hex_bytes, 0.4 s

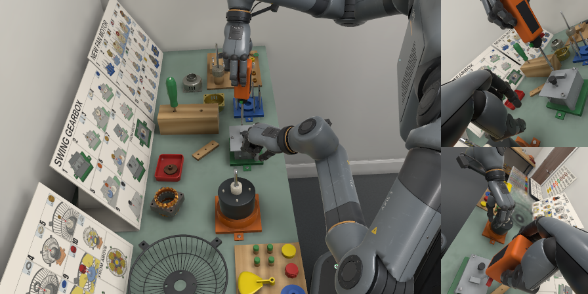R 18 663 944, 0 100 0, -23 0 -97, 36, tips 17 20 123, 26 72 125, 6 72 125, -14 43 56. L 47 782 773, -26 95 19, 77 32 -56, 9, tips 17 -29 124, 25 -64 125, 6 -44 75, -13 -40 67. Base. Camera 933, -4 70 71, 100 6 0

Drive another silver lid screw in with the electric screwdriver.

92C68284580781B920C86800800800800800800800800800800800800800800800800800800E8D800800800800800800800800800800800800800800800
